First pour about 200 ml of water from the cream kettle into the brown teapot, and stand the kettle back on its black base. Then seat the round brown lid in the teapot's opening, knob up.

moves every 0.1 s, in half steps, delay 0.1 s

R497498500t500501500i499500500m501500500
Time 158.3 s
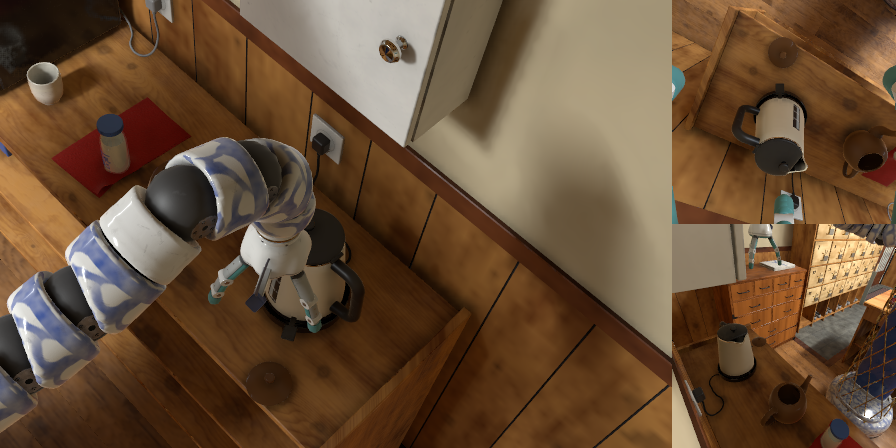C557 R507755385500600500429500570142t500418647i571541647m429541647e456692344

R507504502503502497500t500512500i490494500m510494500
R522514504509506495500
R547532504515510490500t500511499i491495499m509495499
R569548505521514484500t500507499i491495499m509495499
R589564507527518479500t500506500i490495500m510495500
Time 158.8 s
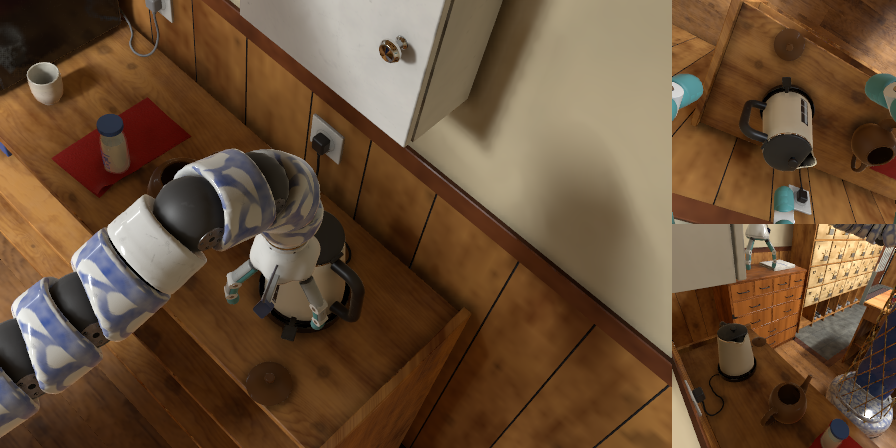C557 R513760386504600507432498573120t500432646i559534647m441534647e458696343

R599574506528520475500t500505500i490494500m510494500
R602582506529522472500t500505500i489494500m511494500
R602588506527522470500t500507500i490494500m510494500
R597594507527522468500t500508500i490494500m510494500
R593600508526520466500t500509500i490494500m510494500
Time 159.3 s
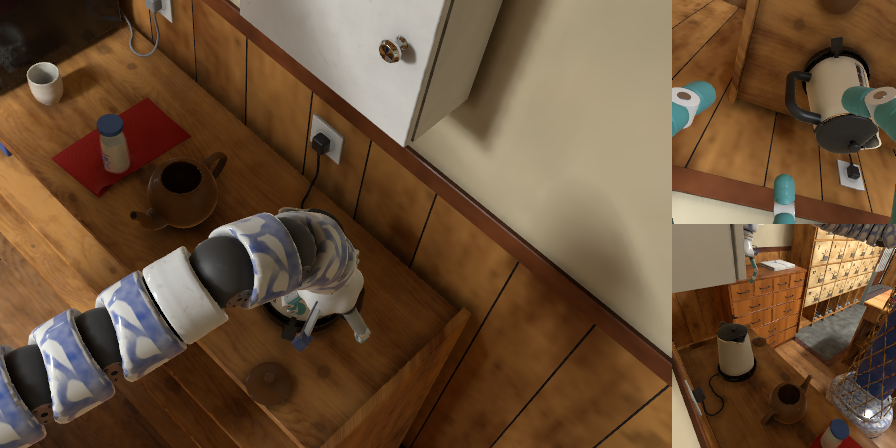C557 R535777389522595523442494581090t500442647i543525647m457525647e461708338

R575588506520518469500t500509500i490494500m510494500
R551562506516512475500t500509500i490494500m510494500
R530544503510508481500t500508500i496497500m504497500
R521532503508506485500t500512500i496497500m504497500
R518528502506506486500t500512500i497498500m503498500
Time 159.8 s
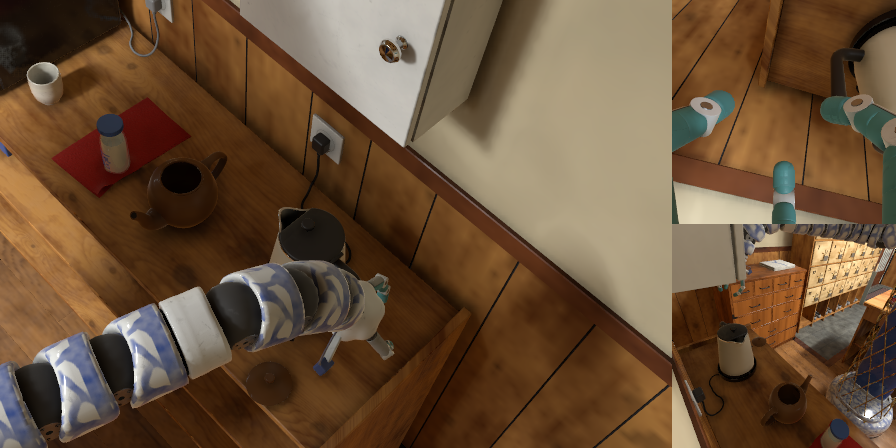C557 R547790390539587530448493585064t500455647i533519647m467519647e461719337

R515530502508506488500t500502500i495498499m505498499
R515530502508504488500t500509498i485492496m515492496
R514530504506504489500t500504499i495498499m505498499
R515526505505504488500t500504500i503501501m498501501
R512526505505504488500i507504502m493504502
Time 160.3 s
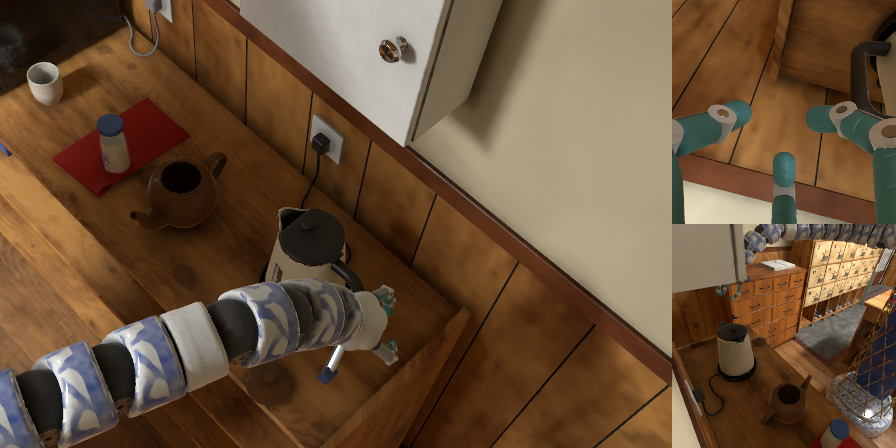C557 R551797391547582533451493587045t500466646i524514645m476514645e460724337

R511526503505504488500e473620503
R508528500506504489500e456684529
R510530499506506489500e454686533
R515532490506510486500e453676534
R520546477508514485500e456664529
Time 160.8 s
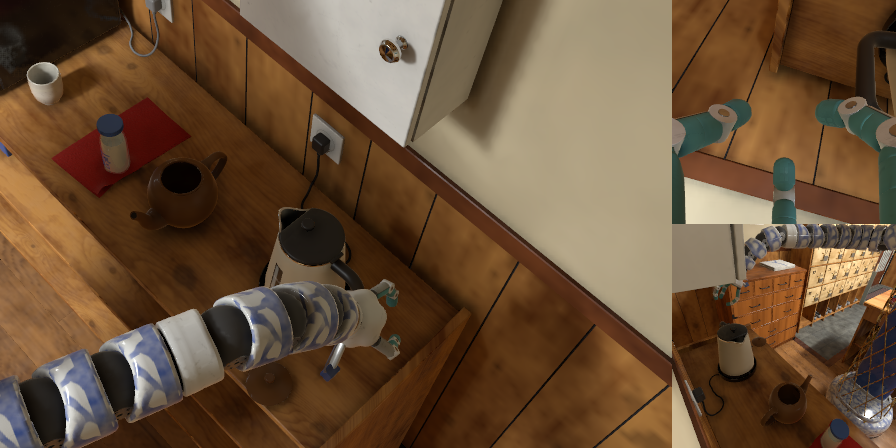C557 R552800396551578536449494586053t500465646i529517646m471517646e458735338

R523554472508516482500e456652529
R522564470510516481500e453648531
R520566477510514478500e450638534
R515570484511512477500e453626528
R513566491510512475500
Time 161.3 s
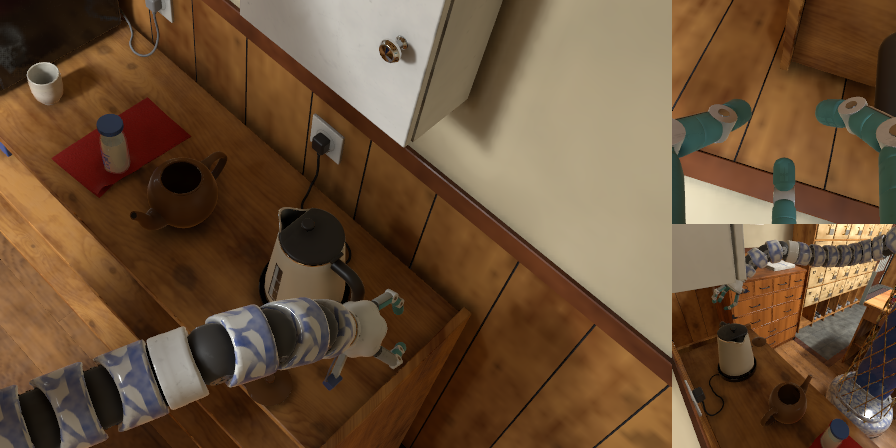C557 R556807394560571537453494588053t500465646i529517646m471517646e452755342

R509562498510510475500
R501556504510506475500e461584516
R497550508510504475500e462578515
R495548510510504475500
R489550512511504474500e460572506
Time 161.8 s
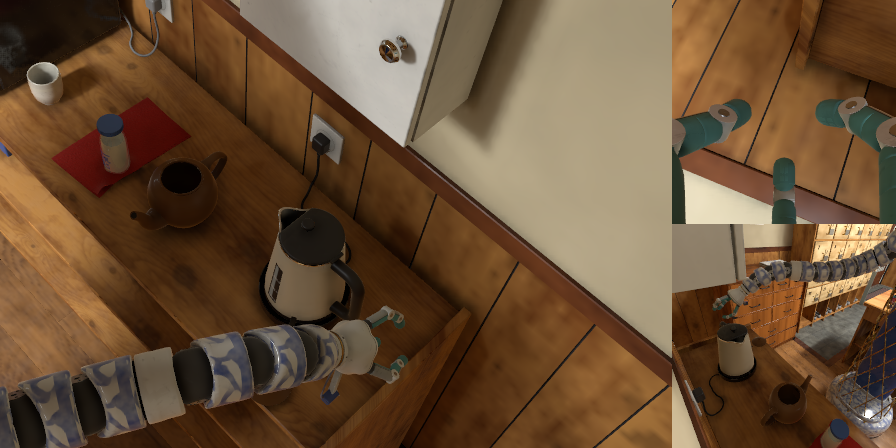C557 R558819394572557539456495590053t500465646i529517646m471517646e443773346

R485548513512502471500e460574503
R479546516513502470500e461570495
R479536513511502474500e472554487
R481526512508500482500e483534483
R484514509505500488500e492520485
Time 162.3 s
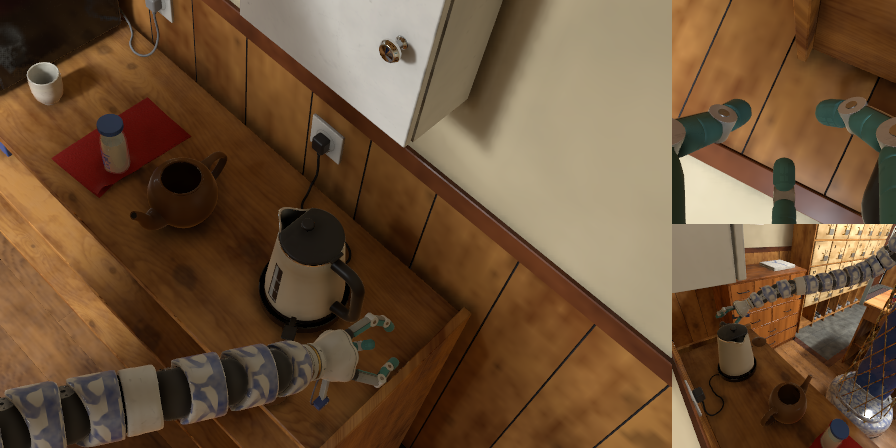C557 R555828397581540542456496590053t500465646i529517646m471517646e436785346

R487506504503500489500e497514484
R487504509503498492500e502506482
R488498516503498492500e513490472
R489498518503498492500
R488502511503498492500e531470456
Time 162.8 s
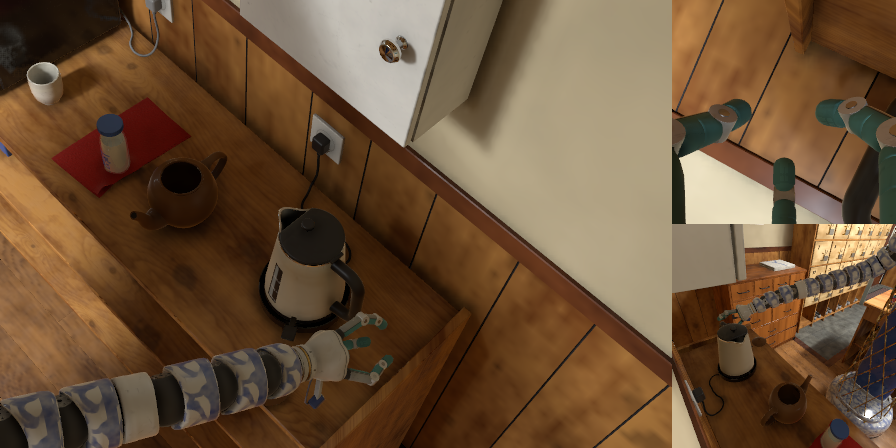C557 R554829399584534543456497590053t500465646i529517646m471517646e436786343

R484510501e531468456
R485514492503500495500e526474460
R486514491503502495500e520480471
R487506501502500493500e514488485
R484506509503498492500e509498492
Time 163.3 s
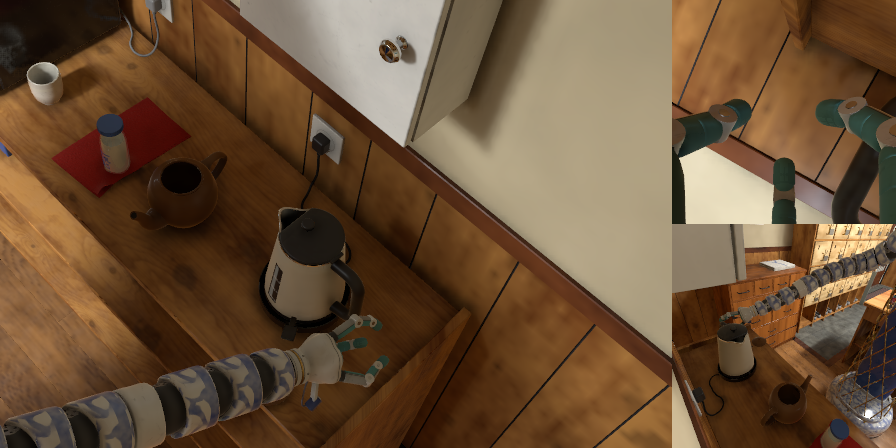C557 R552832399585529543455497589053t500465646i529517646m471517646e440782337

R470508524507496483500e506510498
R451514538511492474500e503524500
R436512552513490467500e500534508
R427508562515488465500
R437500559514488471500
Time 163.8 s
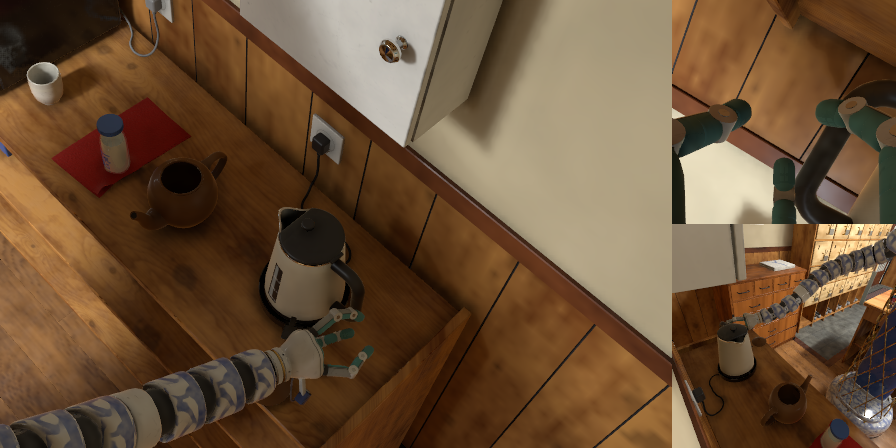C557 R543833407586512549451499587053t500465646i529517646m470517646e440787338

R448498549510490478500
R465494533508492485500
hold
R491500505502498496500
R496498501
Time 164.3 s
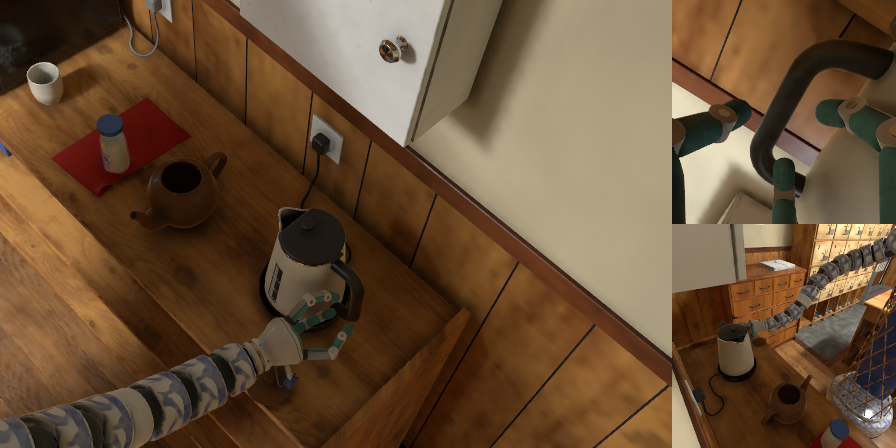C557 R536833414584500554446500584053t500465646i530517646m470517646e439790340

hold
hold
hold
hold
R494494500
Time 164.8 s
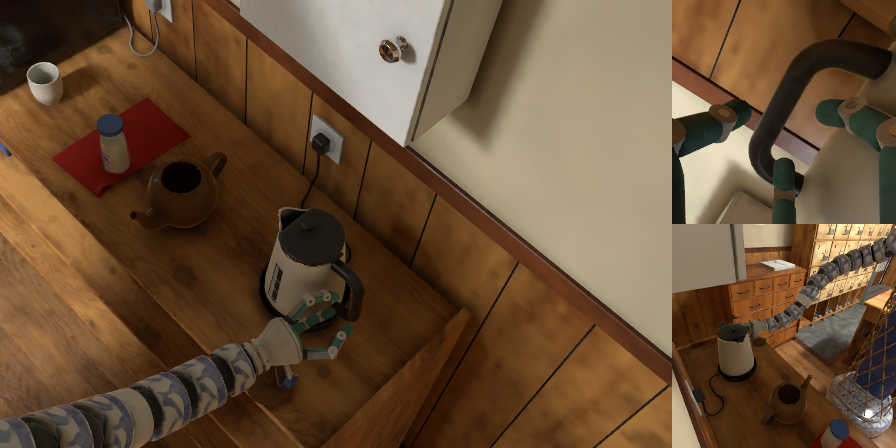C557 R536833414584500554446500584053t500465646i530517646m470517646e439790340

hold
hold
hold
R508498506
R519498515500502500500
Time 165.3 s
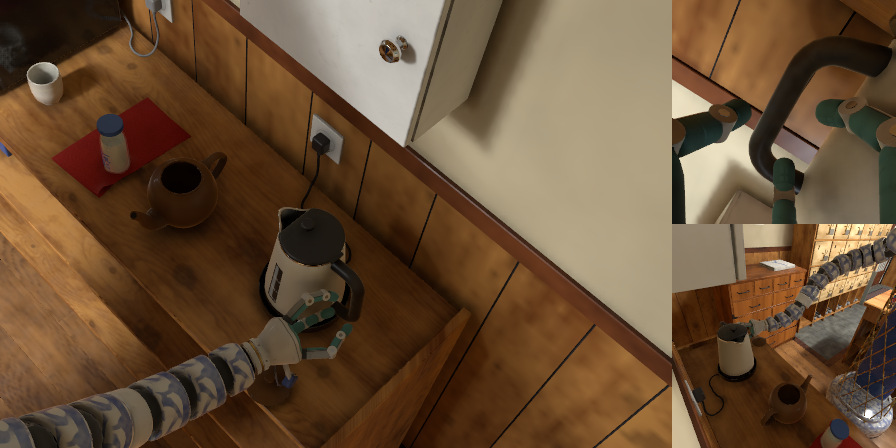C557 R536833414584500554446500584053t500465646i530517646m470517646e439790340

R533498525
R542498532
R549498531500504500500
R549502534
R542500529
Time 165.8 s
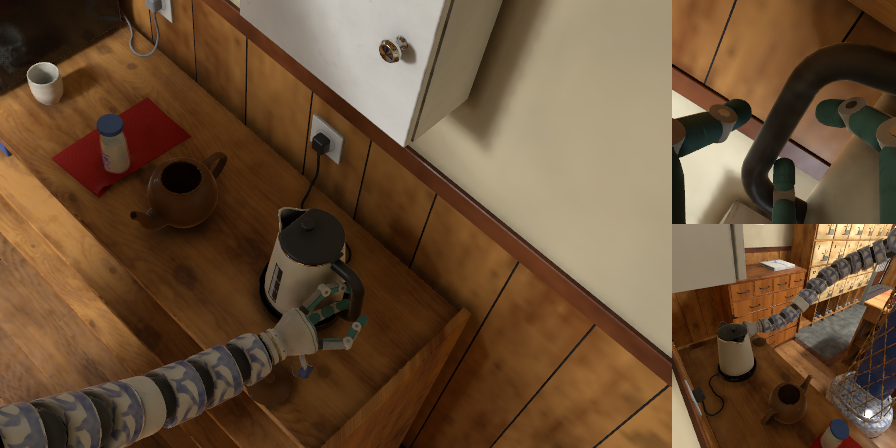C557 R545833420585500553447500585053t500465646i530517646m471517646e442795349

R532500527500504500500t500505500i495497500m505497500
R522498518t500511500i490494500m510494500
R512500511t500511500i490494500m510494500
Rt500511500i490494500m510494500
R501496501i495497500m505497500
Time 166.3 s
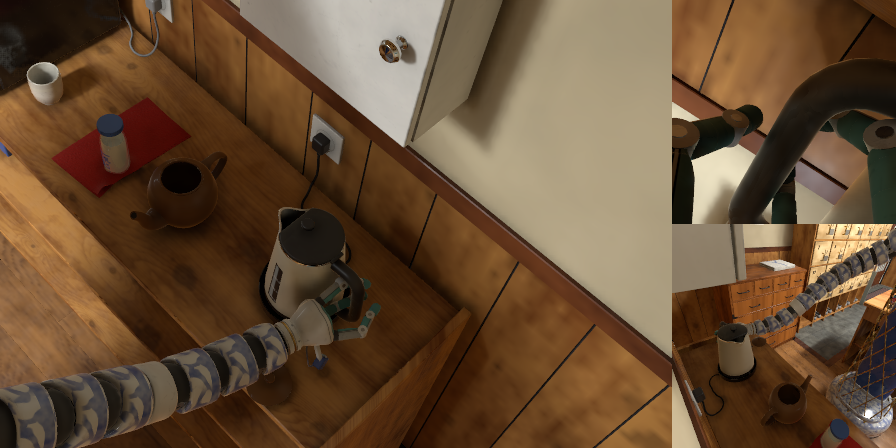C557 R550834423586500552448500586030t500477646i520512647m480512647e443798355

R501496499t500506498i492495497m508495497
Rt500504500i496498500m504498500
R501496501t500504500i497498500m503498500
Rt500502501
R500496503t500504498i493496497m507496497
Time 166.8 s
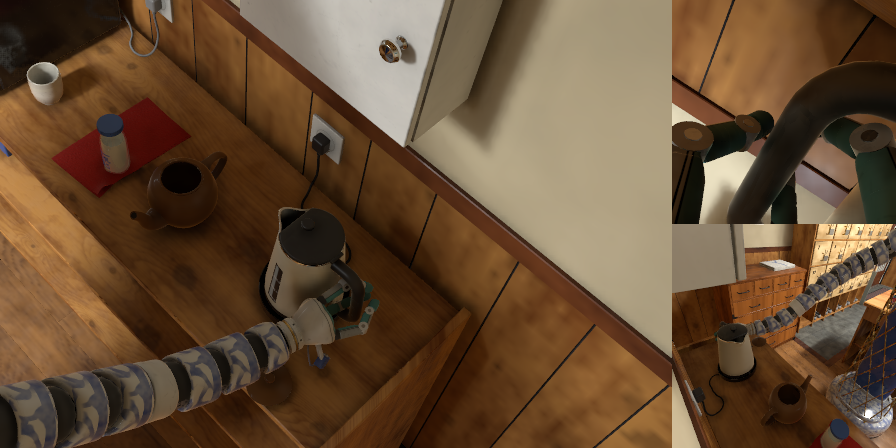C557 R551834424586500551449500586016t500484646i514508646m486508646e443799356

R501496504t500512494i484491491m516491491
R504496504t500502499i497498498m503498498
R508496506t500504498i495497497m505497497
R514498509t500494504i507505504m493505504
R516498512m494504504
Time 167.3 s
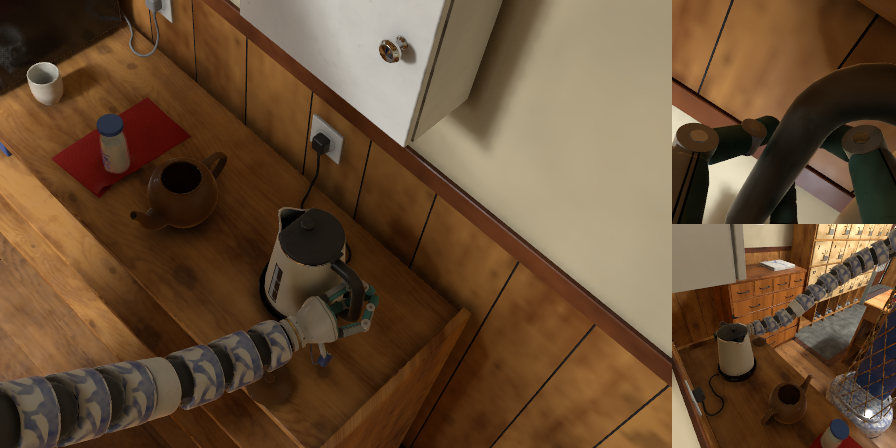C557 R553834425586500551449500586002t500489644i507504643m493504643e444799358

R520500514
R522498518
R522498515
R522496515499502501500t500494500i505503501m495503500
R516496509501506507500t500482500i516509500m484509500
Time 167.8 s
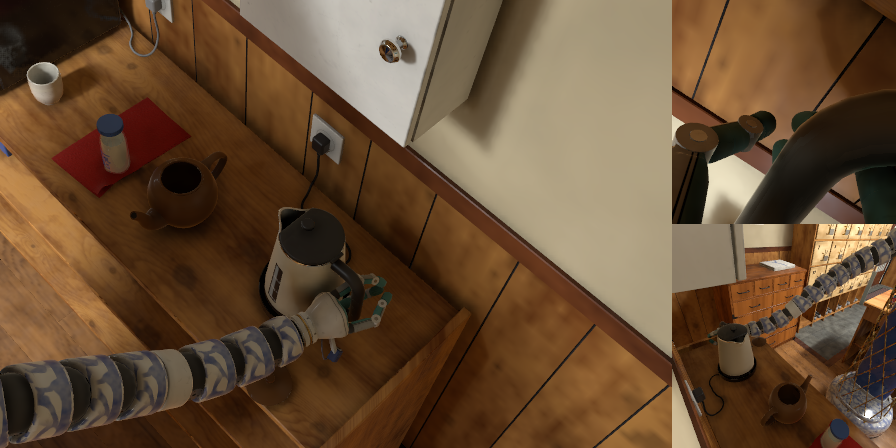C557 R558834428586500551449500586016t500484647i514508646m486508647e448799363

R511498503502510514500t500476500i525514500m475515500
R506500498505514520500t500473500i528516500m472516500
R504502496504516523500t500478500
R502508496504518523500
R504504496504516523500
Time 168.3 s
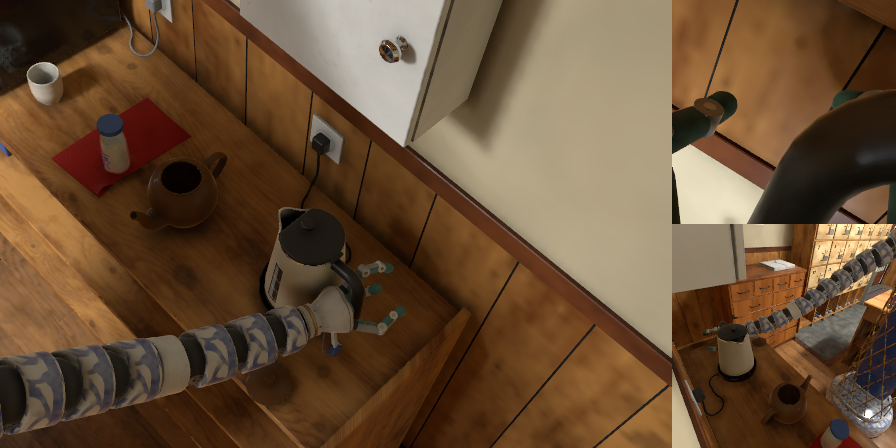C557 R561836428589510544457492590084t500450647i544525647m457525647e443802369

R500502497502514517500
R497502497502510511500
R499500496501506507500
R499496496501504504500
R500496494501504504500m499500500
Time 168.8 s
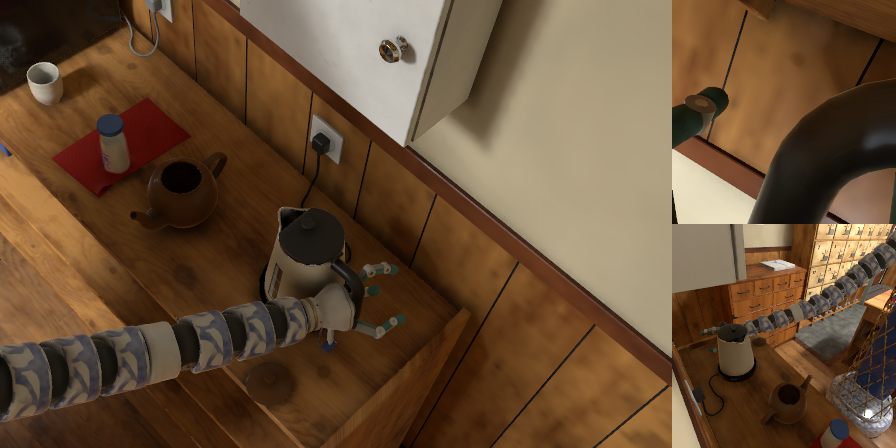C557 R561837427591517539463487592088t500448647i545526647m455526646e439805374

hold
R499496501501502504500
R493514498501504507500
R490530495500504508500
R491538492498504510500
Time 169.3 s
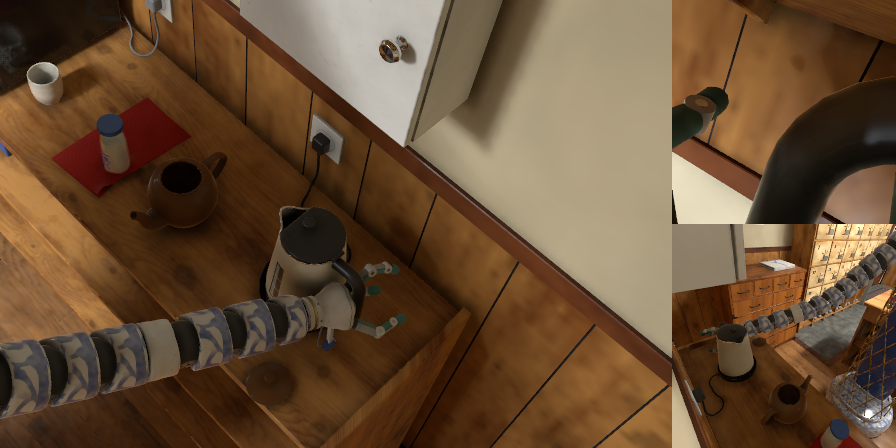C557 R561838428590520538464486592089t500448647i545526647m454526646e438806375

R495534488498504507500
R498518491500504503500m501500501
R502502496i504499500e498500513
R504480502502504496500i506499499e496492517
R504470504502504493500i507498499m501499500
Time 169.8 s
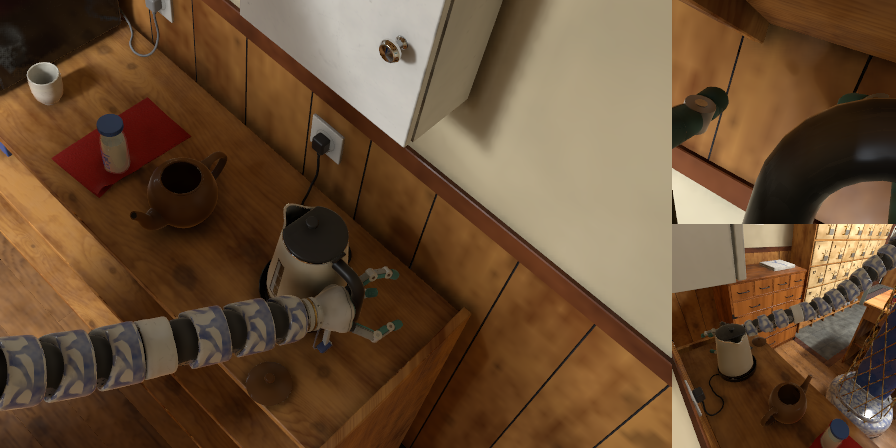C557 R561841427590525537467484593087t500448647i541528647m454527647e437807377

Ri508498499
Ri508498499
R506472500i506499499
R503482497i500501500
Ri497501500m500499499
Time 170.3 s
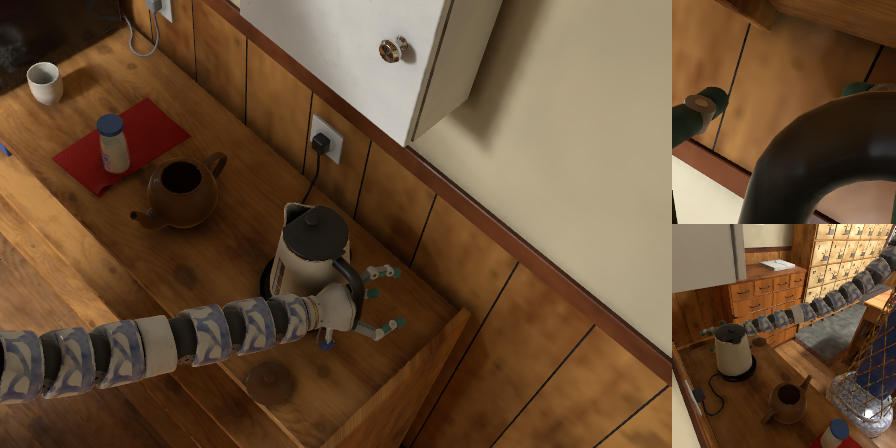C557 R562838426591520536467485593090t500448647i549525646m455526647e436807377

R499492501
R500494500
Rm499500500
hold
R500496500t500497500i502502501m496502501
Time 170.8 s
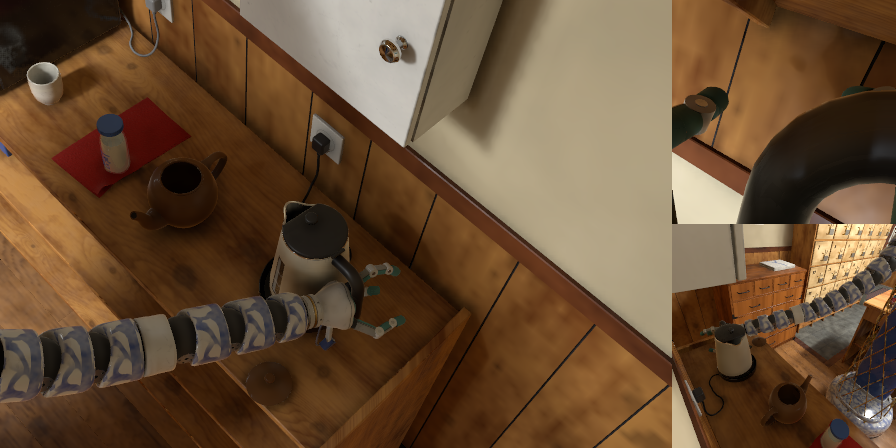C557 R561837427591520536466485593088t500448647i546526646m456526646e436807378

Rt500482499i515509500m483509500
Rt500462493i531518495m470517495
Rt500451483i542524485m457524485
Rt500461482i537522482m463521482
R499496501m476514485
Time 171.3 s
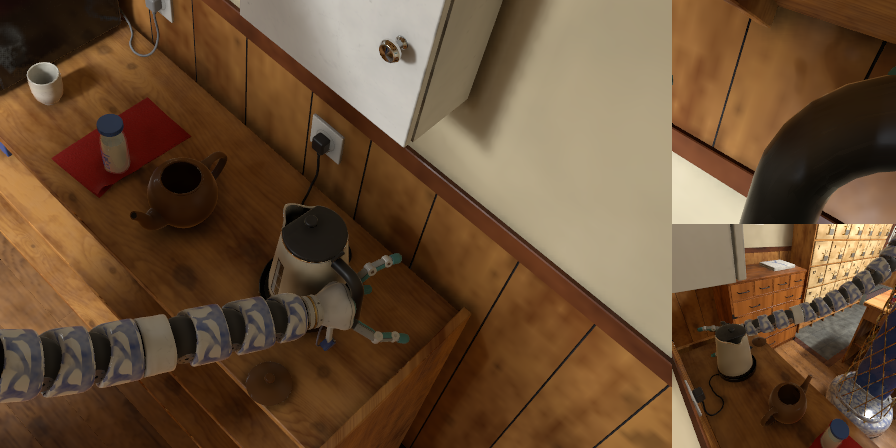C557 R562837427591520536467485593142t500401635i584548638m415549637e437807378

Rt500490493i513508489m488507490
Rt500494494i508506491m493504494
Ri507505491m495502495
Ri507505491
R494498500i507505492m500499500
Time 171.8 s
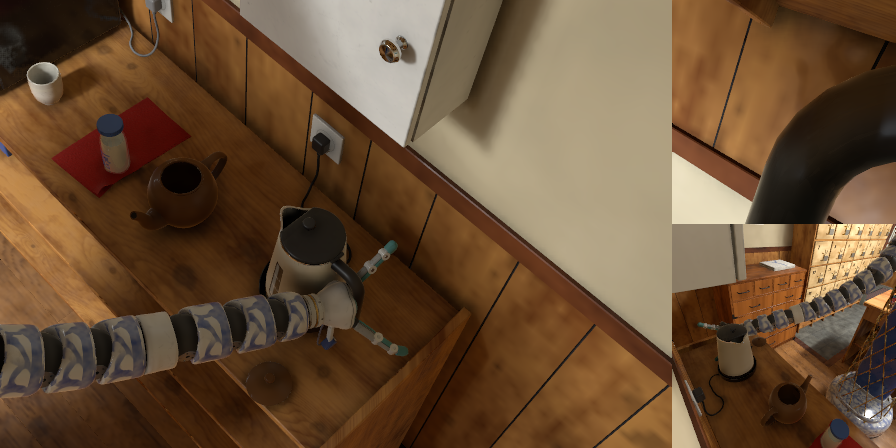C557 R562837427591520535467485593142t500391628i593553631m402557627e437806379

Ri507506491m499500498
Ri507505492m498501496
R494496500m497501495
R493492501i505504493m497501494
R493484501m497501493
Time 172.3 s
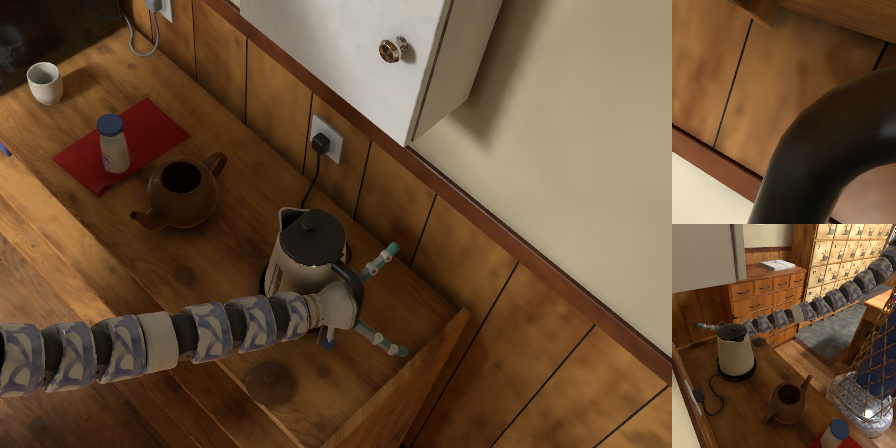C557 R562837427591520535467486593142t500391628i597556627m404555629e437805379

R493474501m497501492
R496456501i505505493m495502490
R497434503504500507500m494503488
R497414503i506506492m493504487
R496408504504502513500m493504486e503450495
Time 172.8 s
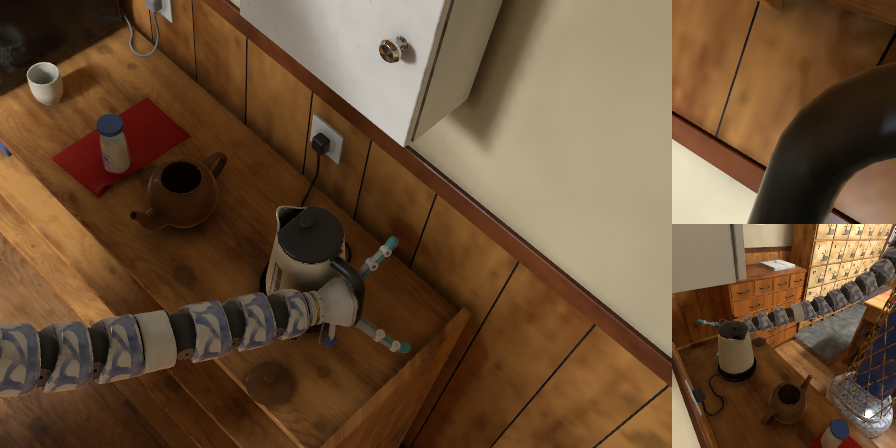C557 R562829426592518536466487593142t500391628i595554629m401558625e436803378

R490410509501502510500m493504486
R476418521494500502500m494503488e490460504
R463426533485498495500m495502489e483476505
R455430543479496489500m496501491e474488501
R449430548478496485500i505505493m497501491
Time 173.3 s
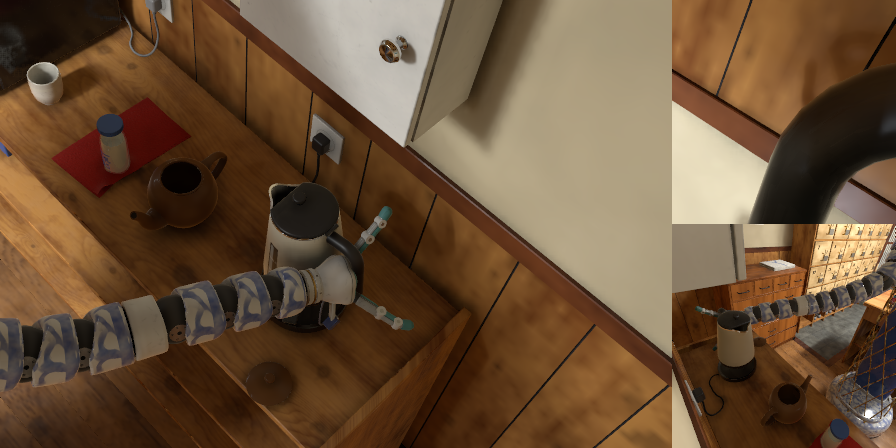C557 R559813431592515537463498593142t500391628i596555628m396561618e432796379

R445436549478498482500m497501492
R442436546480498480500i505505493m497501492
R443440548473496476500m497500492
R441450558472492477500m497501492
R440464562474492480500i504504494m497501492
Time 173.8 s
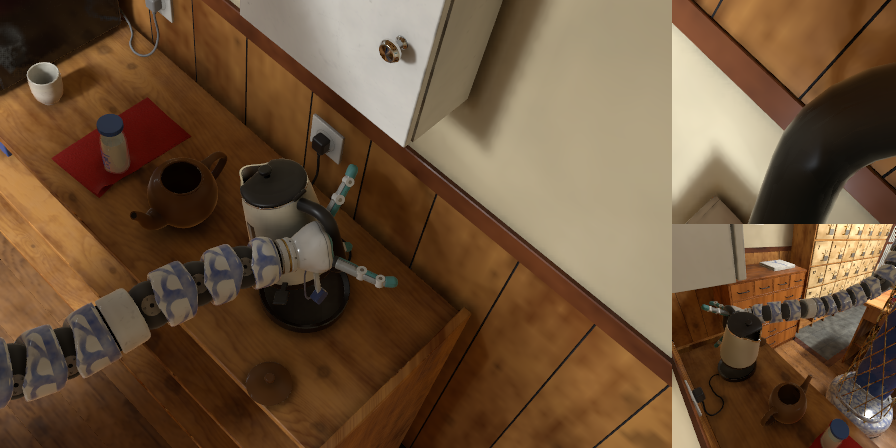C557 R547800441593502537463522590142t500391627i596556628m395560618e426803378

R441466560477494480500m497501492
R441470558477494480500m497501492
R445474552480494480500m497501492
R448476549479496479500m498501492
R451474547480496478500m498501492
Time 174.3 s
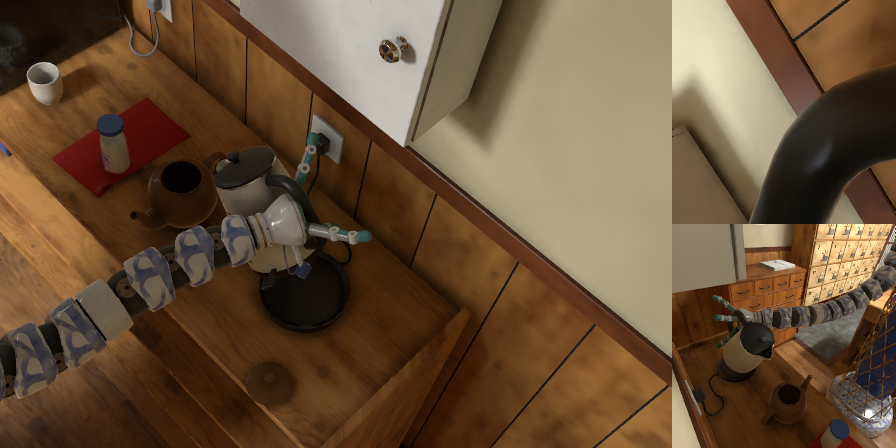C557 R536793452590490541467544583142t500391627i594556629m395560618e419809382

R452478545480498478500i506503493m498501492
R455480543479498476500m498502492
R457482541479498476500i506502494m498502492
R457484541477498475500i505501495m498502492
R458484540477500475500i502500498m497501492
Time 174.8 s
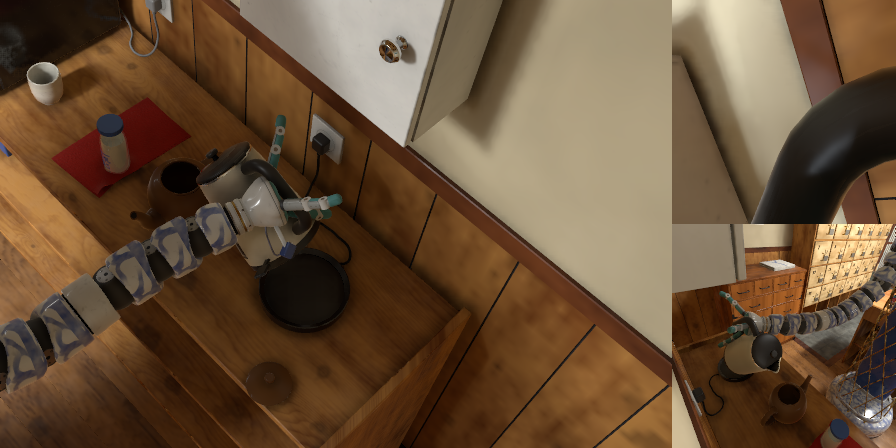C557 R525788460586477545478563575142t500391627i595556629m396561618e414813385

R460488539480500475500i501500499m497501492
R460488539480500475500i501501499m497501492
R461490535480502475500m497501492
R461490532479502476500m498501492
R463486528479502476500m498501492
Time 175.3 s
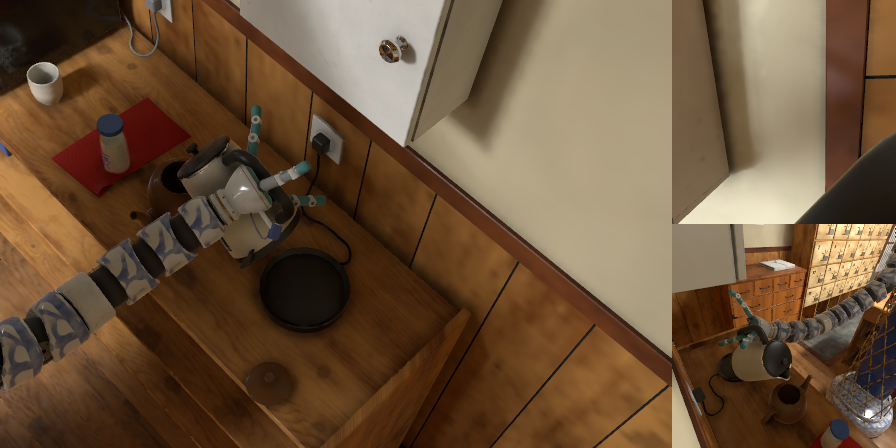C557 R516786467579464549495576565142t500391627i595556629m395560618e412813386

R466486528480502478500m498501492
R470492524481502482500m498501492
R475490520484502485500m498501492
R478490517487502488500i501499499m498501492
R482492513489502491500m498501492
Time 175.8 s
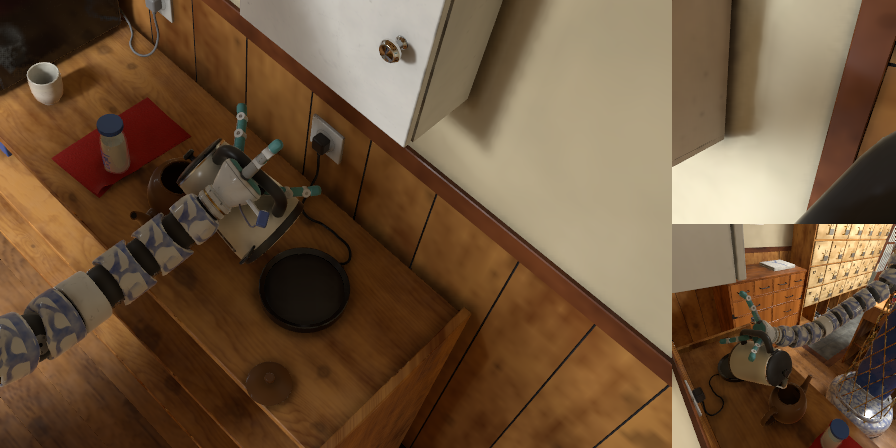C557 R510784471573457553508582556142t500391627i595556628m395560618e411813387

R488492511i501499499m498502492
R494492505494500500500i503500498m498502492
Rm498501492
Ri504501497m497501492
Rm497501492
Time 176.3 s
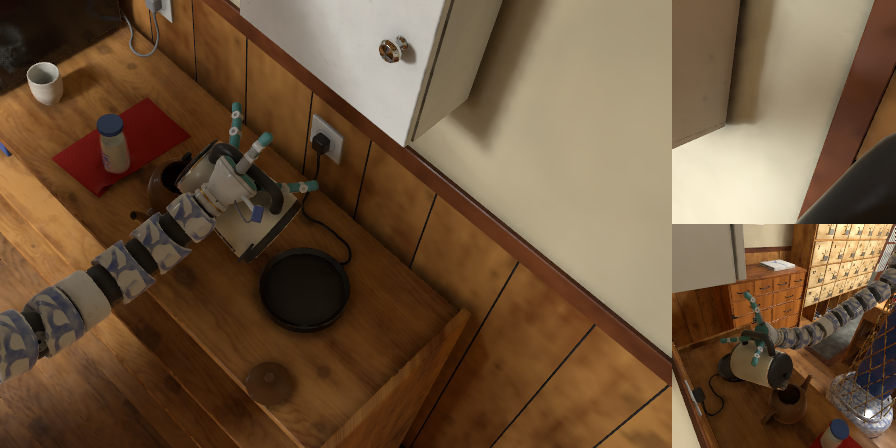C557 R508784473571454554512583554142t500391627i596555629m396561618e410813388

Rm498501492
Rm498501492
Rm498501492
Rm498501492
Rm498501492
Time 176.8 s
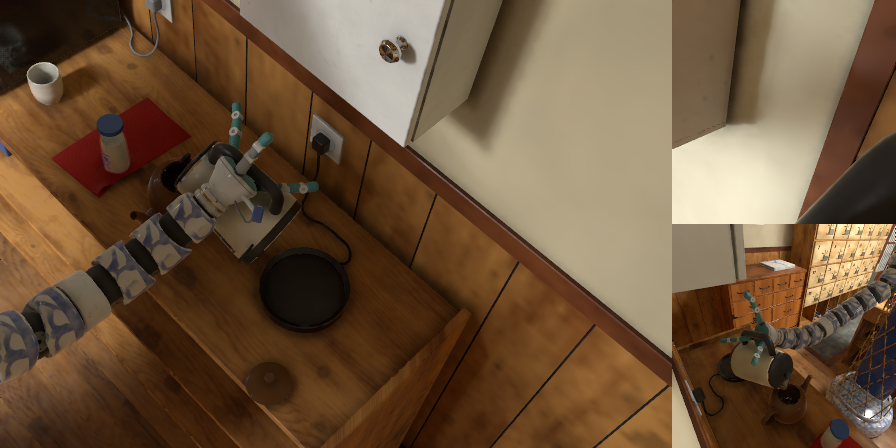C557 R508784473571454554512583554142t500391627i596555628m395560618e410813388

Rm498501492
Rm498501492
Rm498501492
Ri501500500m498501492
Ri500500501m497501492
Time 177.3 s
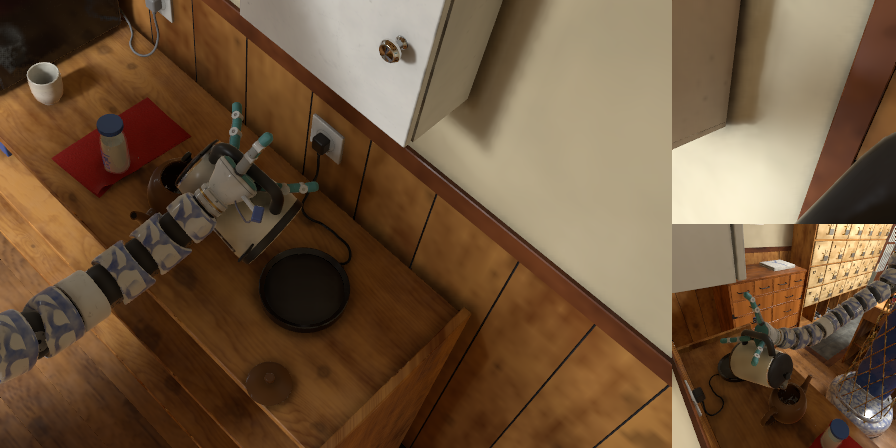C557 R508784473571454554512583554142t500391627i597555628m395560618e410813388

Ri499499501m497501492
Ri497499502m498501492
Ri497498502m498501492
Ri500500498m498501492
Ri502501496m498501492
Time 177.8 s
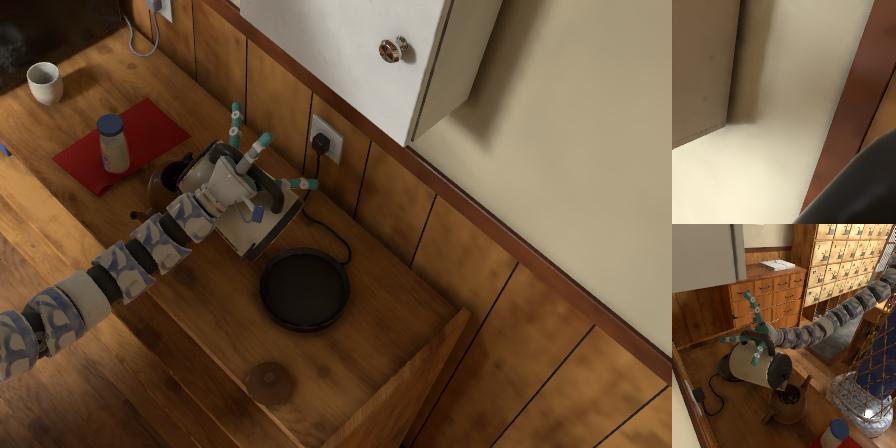C557 R508784473571454554512583554142t500391627i593554632m395560618e410813388

Ri503501494m498501492
Ri503501493m498501492
Ri504502491m498502492
Ri506503489m498502492
Ri507503487m498502492
